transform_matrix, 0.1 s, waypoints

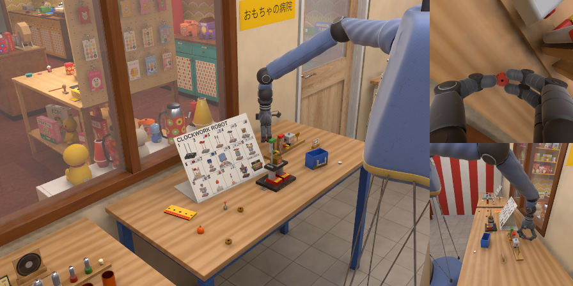R 765 -576 39, 0 0 -100, -47 89 0, 14, tips 0 -20 158, 15 17 160, -15 17 160. Base. Camera 20 1373 1000, 43 -80 -42, -89 -46 -5
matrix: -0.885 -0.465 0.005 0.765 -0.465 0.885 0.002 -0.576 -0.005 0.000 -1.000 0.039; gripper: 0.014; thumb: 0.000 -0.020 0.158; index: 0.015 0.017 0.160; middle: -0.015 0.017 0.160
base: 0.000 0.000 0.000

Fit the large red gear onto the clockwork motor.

matrix: -0.834 -0.551 0.000 0.743 -0.551 0.834 -0.003 -0.535 0.001 -0.002 -1.000 0.111; gripper: 0.000; thumb: 0.000 -0.018 0.158; index: 0.015 0.015 0.159; middle: -0.015 0.015 0.159
base: 0.000 0.000 -0.001
